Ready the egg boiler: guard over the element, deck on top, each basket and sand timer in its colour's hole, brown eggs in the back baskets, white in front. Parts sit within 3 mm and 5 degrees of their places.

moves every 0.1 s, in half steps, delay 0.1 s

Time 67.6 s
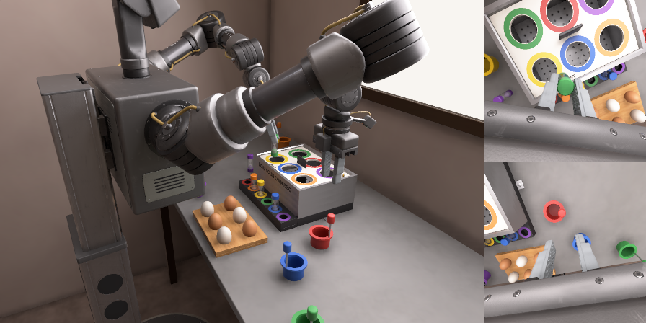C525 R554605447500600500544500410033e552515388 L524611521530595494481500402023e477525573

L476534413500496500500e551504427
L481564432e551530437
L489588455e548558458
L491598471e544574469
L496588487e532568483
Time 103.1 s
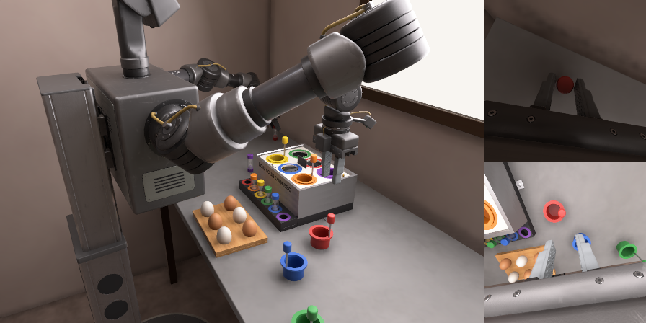C525 R554605447500600500544500410033e552515388 L537649659542585532560500420027e461570599

hold
L500500500500500500497
hold
L500500500500500500497
hold
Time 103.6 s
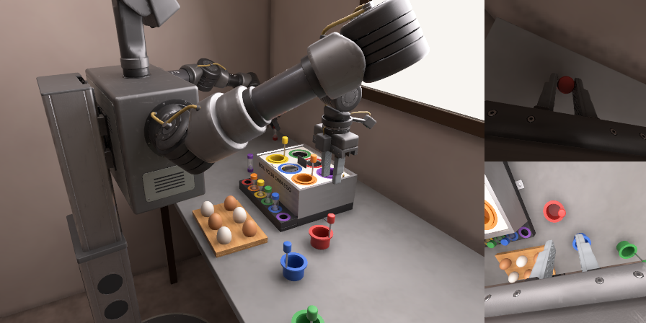C525 R554605447500600500544500410033e552515388 L537649659542585532560500420023e461570599

L500500500500500500497
L500488498
L499466494500500500497
L494446479
L486440454
L478446427
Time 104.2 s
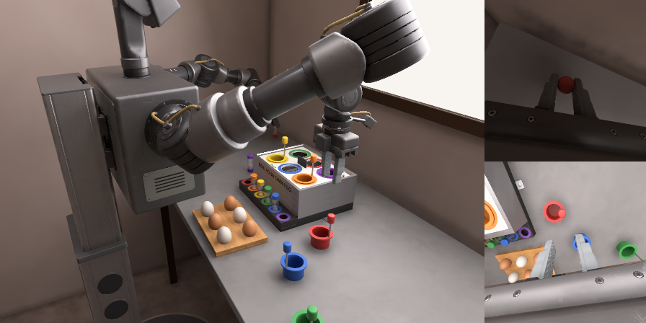C525 R554605447500600500544500410033e552515388 L536640655542585532560500420023e455561604

L473458407
L471468397e451452520
L471472395
L471472393
L469472394
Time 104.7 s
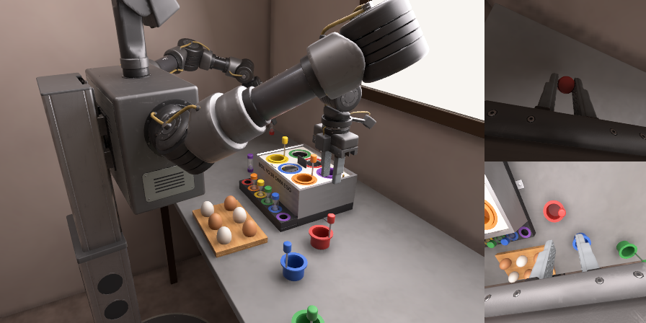C525 R554605447500600500544500410033e552515388 L529631629543585532560500420023e442549609

L471472393
L471472395
L471474393e510464488
L471472393
L471472393
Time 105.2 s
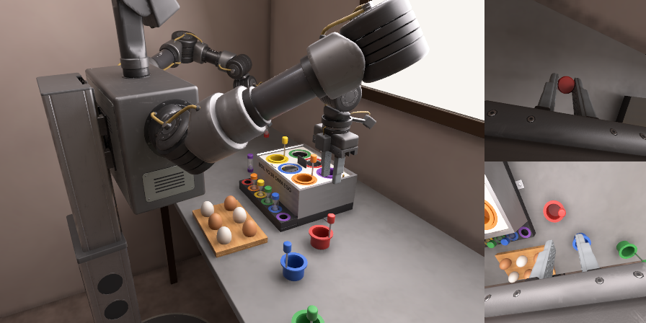C525 R554605447500600500544500410033e552515388 L522625605543585532560500420023e442541607

L472472393
L471474393
L471474395e556446448
L471472393e562424431
L472472393e565418416
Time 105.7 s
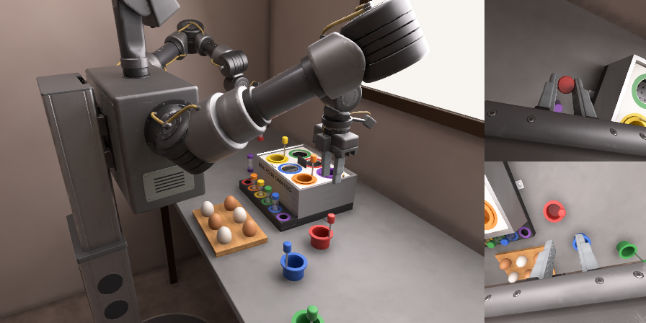C525 R554605447500600500544500410033e552515388 L514617576543584532560500420023e454528596

L470472391e565412398
L471474393e561420389
L469478396
L471488395e556442373
L475514407e560460369
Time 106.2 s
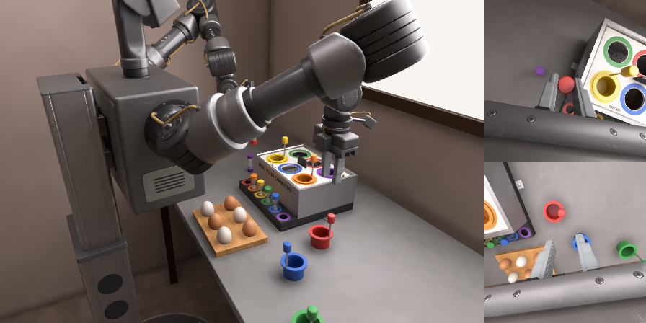C525 R554605447500600500544500410033e552515388 L507610549543585532560500420023e469510569

L480548426e570504383
L486580450
L491600469
L495596485
L497580492
